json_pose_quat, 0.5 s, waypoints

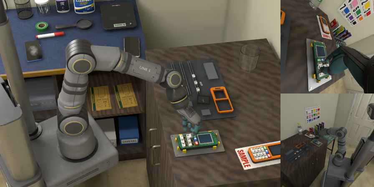R 400 -216 57, -8 3 -100, 32 -95 -6, 11, tips 12 23 105, 13 56 105, 6 37 62. Base. Camera -300 -1044 1305, 37 61 -70, 85 -53 -1
{"arm": {"position": [0.400, -0.216, 0.057], "rotation": [0.023, -0.986, -0.163, 0.037], "gripper": 0.011, "thumb": [0.012, 0.023, 0.105], "index": [0.013, 0.056, 0.105], "middle": [0.006, 0.037, 0.062]}, "base": [0.000, 0.000, 0.000]}

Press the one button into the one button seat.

{"arm": {"position": [0.406, -0.218, 0.050], "rotation": [0.012, -0.988, 0.143, 0.055], "thumb": [0.012, 0.022, 0.105], "index": [0.012, 0.056, 0.105]}}
